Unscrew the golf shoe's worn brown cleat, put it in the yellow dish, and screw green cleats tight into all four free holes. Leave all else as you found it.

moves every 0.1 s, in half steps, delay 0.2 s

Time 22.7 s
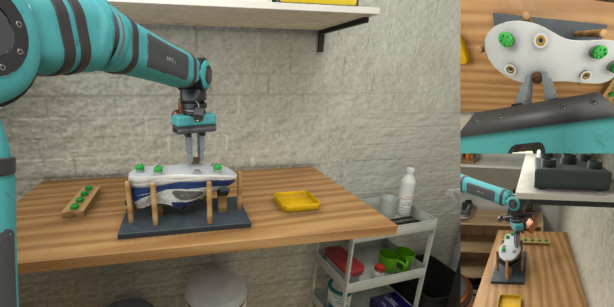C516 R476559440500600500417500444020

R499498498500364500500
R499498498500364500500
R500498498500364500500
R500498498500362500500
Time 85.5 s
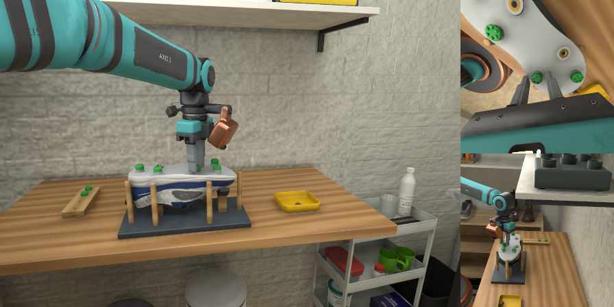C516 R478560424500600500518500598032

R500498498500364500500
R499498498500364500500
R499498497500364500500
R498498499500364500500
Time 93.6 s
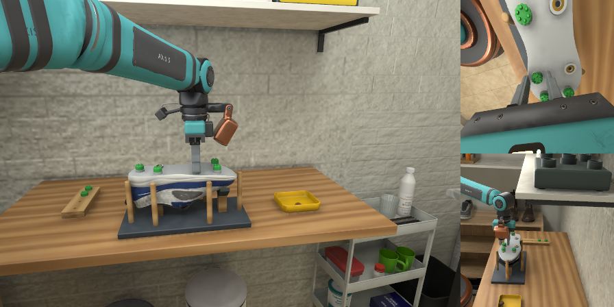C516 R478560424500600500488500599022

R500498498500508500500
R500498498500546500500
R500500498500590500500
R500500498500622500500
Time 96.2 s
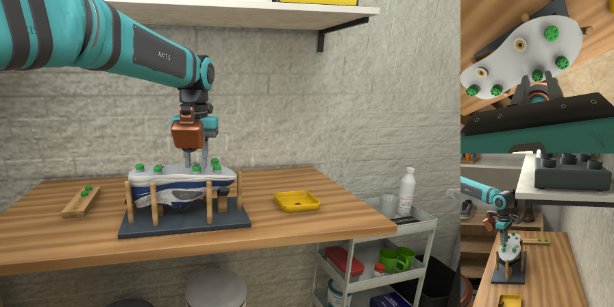C516 R478557424500600500600500493032

R386478537500420500500
R368492543500412500500
R362498546500410500500
R364504547501408503500
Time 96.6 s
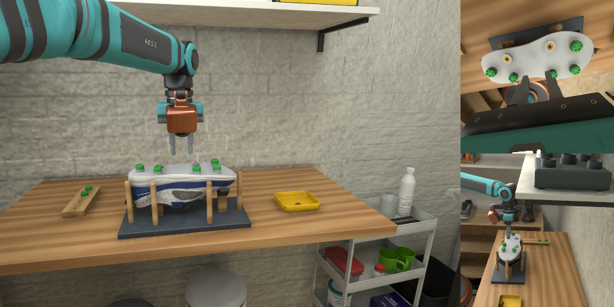C516 R463550429500600500594500534032

R364514545501408503500
R369532545500408503500
R372546543501408501500
R377562542501408502500
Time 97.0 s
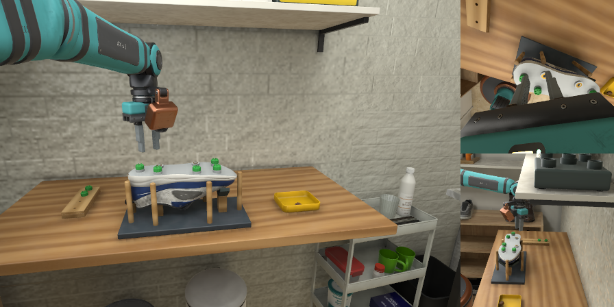C516 R439551438500600499562500579032

R380570541501408502500
R382574540501408502500
R383576540500408502500
R383576541502410502500
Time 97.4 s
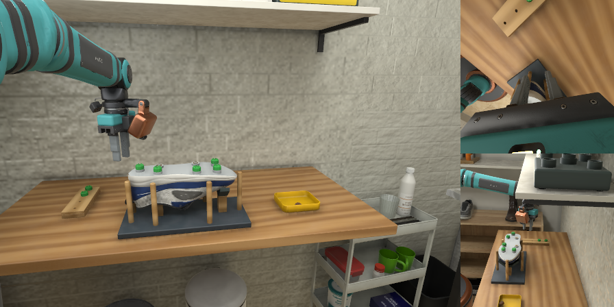C516 R419561445500600499517500599032

R385576539502410502500
R395570537502418501500
R410560530500428500500
R434544522500446500500
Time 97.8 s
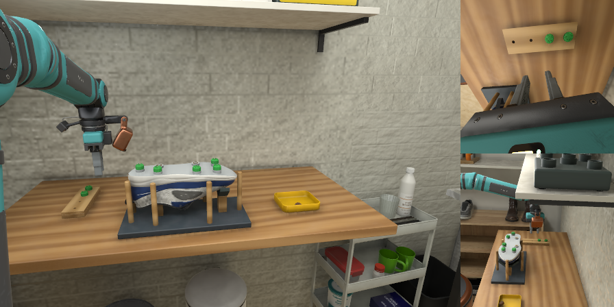C516 R399574452500600500462500592032

R455528514500464503500
R478512507500480503500
hold
hold
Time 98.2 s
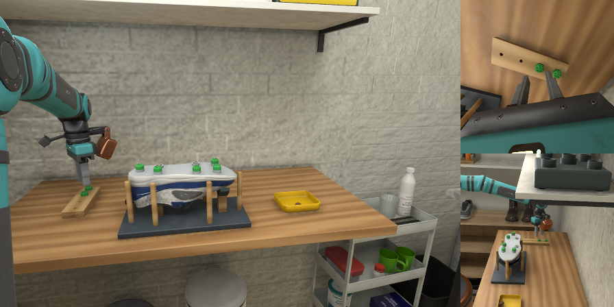C516 R384584457501600500429501571032

R501498499
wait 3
R504496499
R506496497
hold
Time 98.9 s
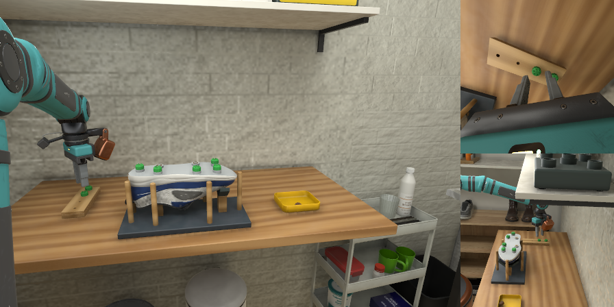C516 R384584457500600499428500569032

hold
hold
R501514499
R500530497
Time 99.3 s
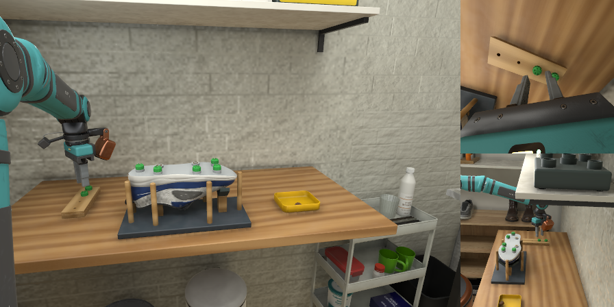C516 R384584457500600499428500569032

R500540497
R500536497
R503526497
R501518499
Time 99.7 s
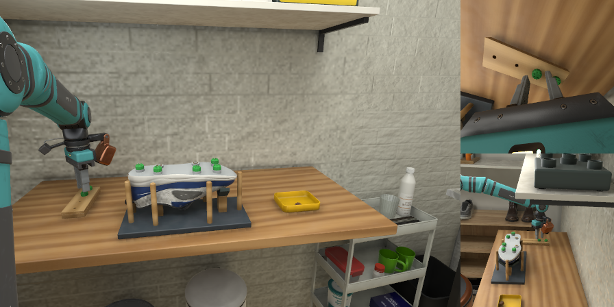C516 R384590457500600499428501569032

hold
hold
hold
R503498497500500500468
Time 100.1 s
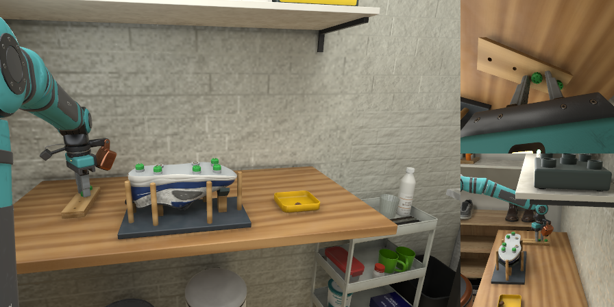C516 R384593457500600499428500569032

hold
hold
hold
hold
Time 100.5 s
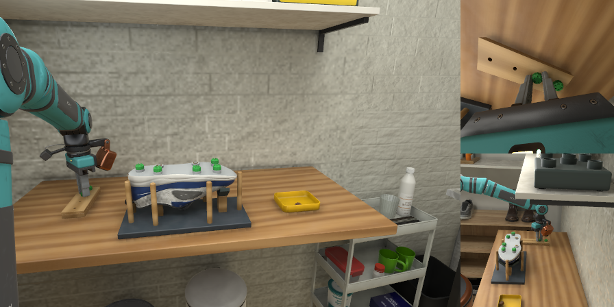C516 R384593457500600499428501569020

hold
R501476499501492501500
R506452497501478501500
R530420494501444501500
R556402488502410499500
R581400483500388500500
R594406481500382500500
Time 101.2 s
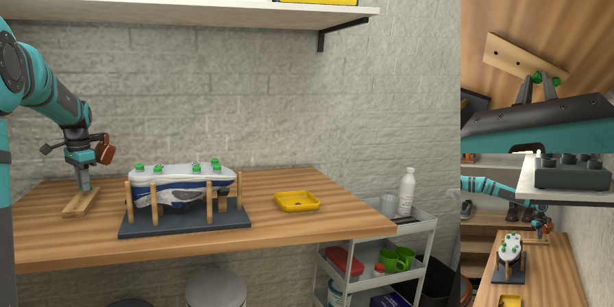C516 R387584457500600500415500553020

R600414480500382500500
R602416480500382500500
R602418479500382500500
R602420480500382500500
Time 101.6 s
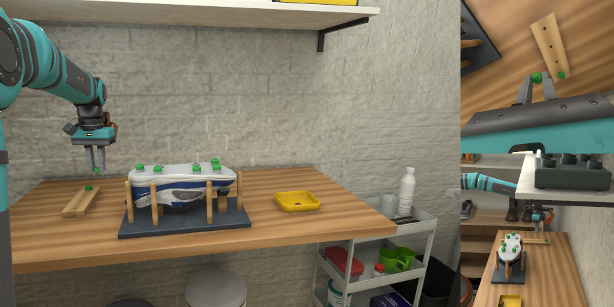C516 R401570454500600500400500493020

R602426478501384498500
R607440479501386498500
R613456478501386499500
R618474476500386500500
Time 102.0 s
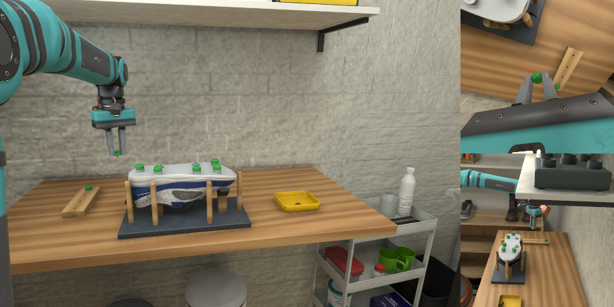C516 R421555450500600500436500423020

R619490476499388498500
R620500476499390498500
R618504476500390498500
R618502475500390498500
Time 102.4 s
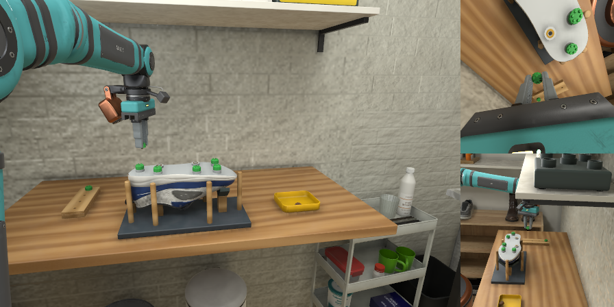C516 R441551446499600500500500400020

R617504476500390498500
R617504478499392497500
R603504479498406499500
R576502484499428499500
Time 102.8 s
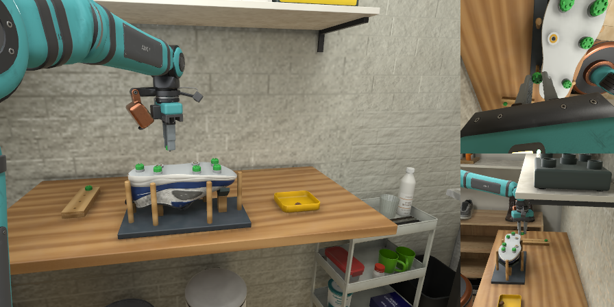C516 R460551443499600500555501417020

R545502490500456497500
R520500494501478497500
hold
hold
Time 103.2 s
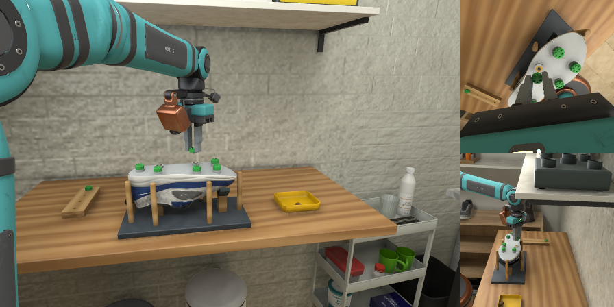C516 R475552440500600500589500453020

R499498498
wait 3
R497498499
hold
hold
R496498497
hold
hold
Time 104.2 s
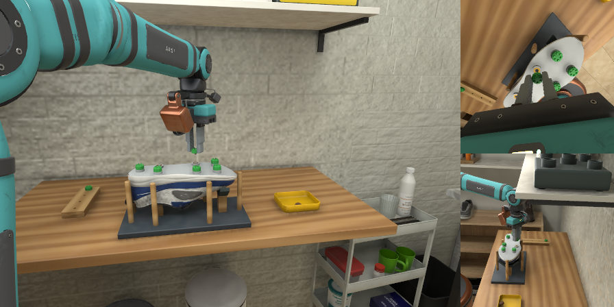C516 R476552440500600500589500455020

R499510498
R500524500
R500532500
R500528500
